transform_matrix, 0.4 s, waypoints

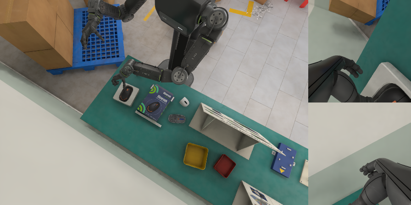R 510 -228 1133, 36 86 -36, 92 -38 3, 81, tips 13 -10 103, 18 89 104, 3 90 105, -11 90 102, -24 88 86. L 547 -94 845, 44 28 -86, -34 93 12, 51, tips 13 -7 105, 20 -71 105, 5 -71 106, -9 -34 55, -18 -33 50. Base. Camera 705 363 1776, -22 -20 -95, -65 76 -1
right matrix: 0.116 0.925 0.363 0.510 0.345 -0.380 0.858 -0.228 0.932 0.026 -0.363 1.133; gripper: 0.081; thumb: 0.013 -0.010 0.103; index: 0.018 0.089 0.104; middle: 0.003 0.090 0.105; ring: -0.011 0.090 0.102; little: -0.024 0.088 0.086
left matrix: -0.832 -0.342 0.437 0.547 -0.238 0.931 0.275 -0.094 -0.501 0.125 -0.856 0.845; gripper: 0.051; thumb: 0.013 -0.007 0.105; index: 0.020 -0.071 0.105; middle: 0.005 -0.071 0.106; ring: -0.009 -0.034 0.055; little: -0.018 -0.033 0.050
base: 0.000 0.000 0.000

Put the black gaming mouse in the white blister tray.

right matrix: 0.114 0.925 0.363 0.510 0.345 -0.380 0.858 -0.228 0.932 0.027 -0.363 1.133
left matrix: -0.836 -0.341 0.430 0.549 -0.242 0.932 0.270 -0.093 -0.493 0.122 -0.861 0.814; gripper: 0.045; thumb: 0.012 -0.009 0.105; index: 0.020 -0.067 0.105; middle: 0.005 -0.067 0.106
base: 0.000 0.000 -0.001
